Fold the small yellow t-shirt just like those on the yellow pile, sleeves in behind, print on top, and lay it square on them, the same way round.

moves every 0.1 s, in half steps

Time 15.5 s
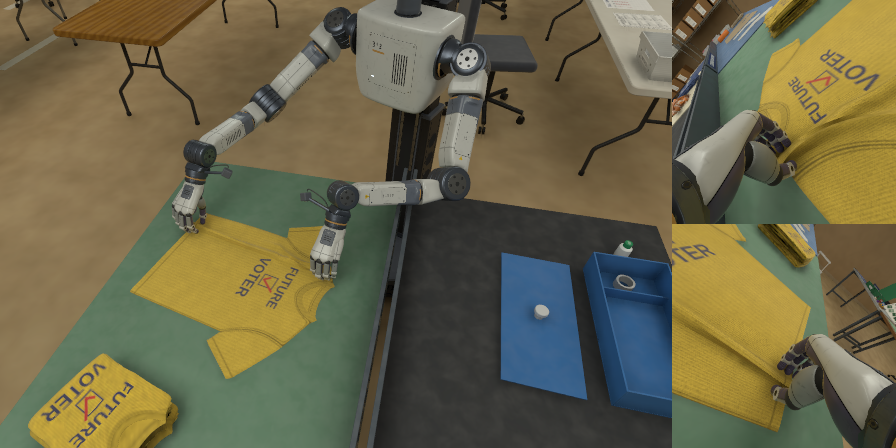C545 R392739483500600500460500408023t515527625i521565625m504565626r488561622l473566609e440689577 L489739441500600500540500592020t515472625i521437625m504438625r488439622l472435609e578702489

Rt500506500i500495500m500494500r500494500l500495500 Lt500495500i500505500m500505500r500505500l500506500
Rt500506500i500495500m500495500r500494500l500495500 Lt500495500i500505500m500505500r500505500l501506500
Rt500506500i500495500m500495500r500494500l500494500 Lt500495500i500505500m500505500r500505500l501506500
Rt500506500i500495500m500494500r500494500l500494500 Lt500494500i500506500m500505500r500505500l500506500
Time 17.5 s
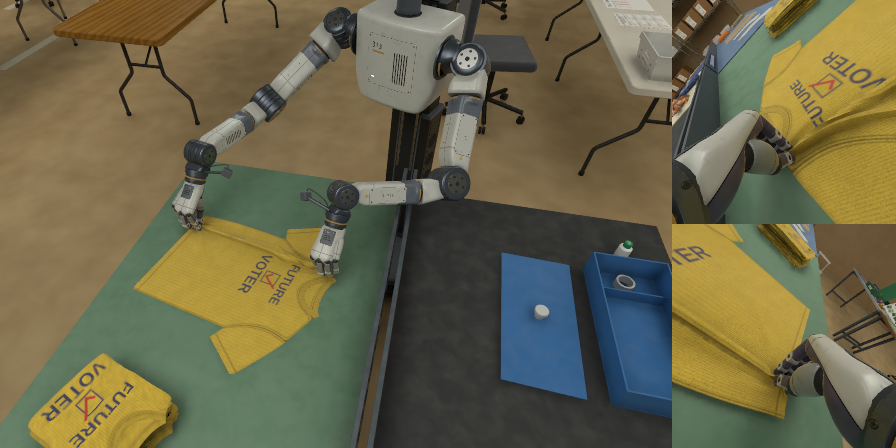C545 R392738483500600500460500408000t515541625i522553626m504552626r488547622l472549610e440689577 L489738441500600500540500592000t516462626i521448626m503450626r488453622l472451610e578702489

hold
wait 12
R498498502 L500496498
R498488502 L500488498
R498476500 L500476498
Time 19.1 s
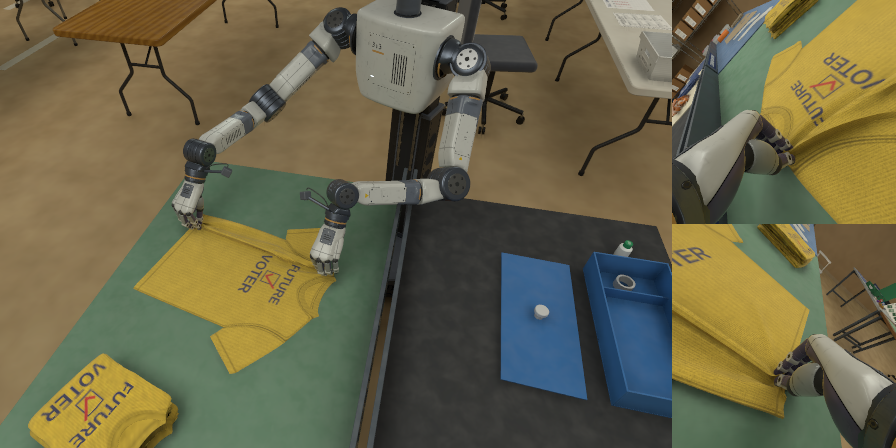C545 R392738483500600500460501408000t515541625i522553626m504552626r488547622l472549610e440689577 L489738441500600500540500592000t516462626i521448626m503450626r488453622l472451610e577702489

R498466500 L500468500
R500456502 L500458500
R500450502 L500452500
R502444504500502500500 L502444502500502500500
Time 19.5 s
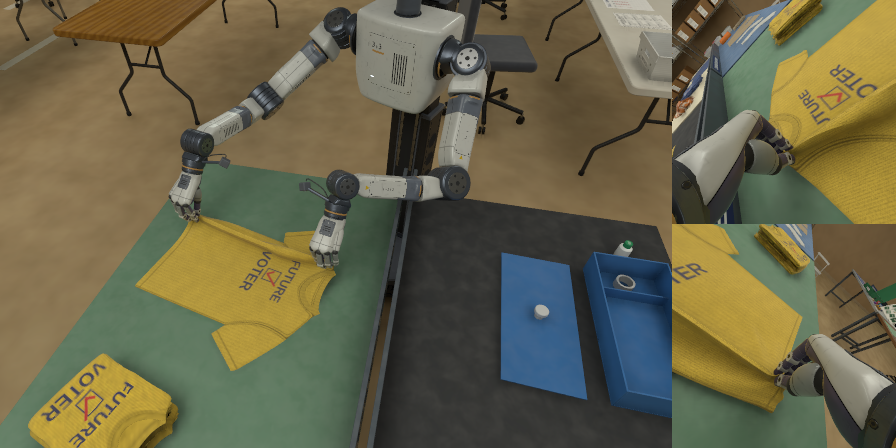C545 R392728483500600500459500409000t515541625i522553626m504552626r488547622l472549610e438688578 L489728441500600500540500592000t516462626i521448626m503450626r488453622l472451610e577700487

R504438508 L504440504500504500500
R508432516500502500500 L506434508500504500500e502478480
R510432522500504500500 L508434514
R514436526 L510434516500504498500
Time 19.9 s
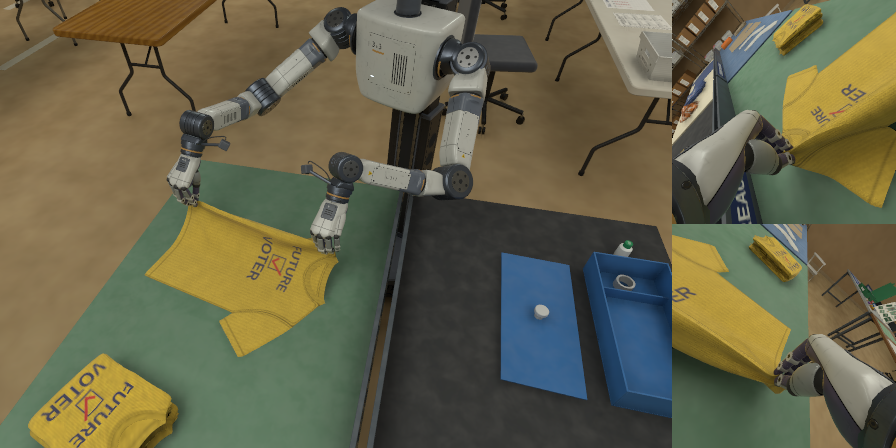C545 R394716486500600500458500409000t515541625i522553626m504552626r488547622l472549610e435686582 L490717443499600500542501591000t516462626i521448626m503450626r488453622l472451610e577696484

R516440530500504500500 L510440518
R516448530 L510446518
R516456530 L510452518502502500500
R514464526 L510462516
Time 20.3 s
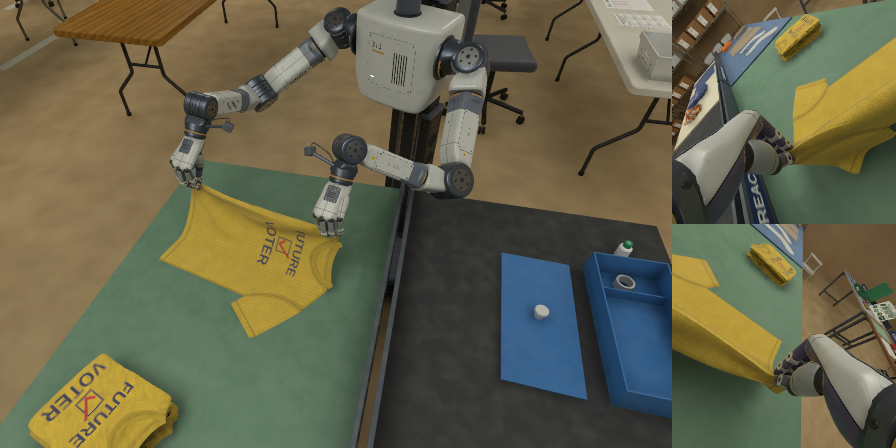C545 R397704493500600500456500410000t515542625i522553626m504552626r488547622l472549610e433686587 L492704447500600500544500590000t516462626i521448626m503450626r488453622l472451610e577694482

R512470522502502500500 L510468512500502500500
R510478518 L508476510500502500500
R508484514 L506482508
R504492510 L502490506
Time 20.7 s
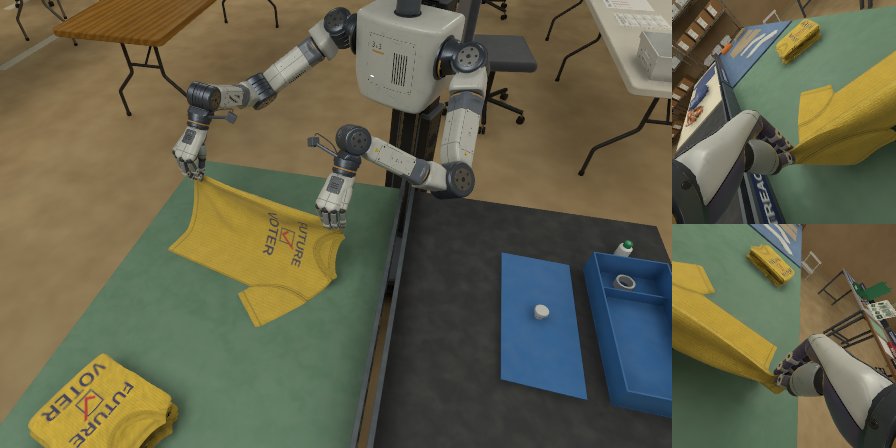C545 R399700496499600500455500411000t515542625i522553626m504552626r488547622l472549610e432685590 L494700449500600500545500590000t516462626i521448626m503450626r488453622l472451610e577693481

hold
R500500500
hold
hold
hold
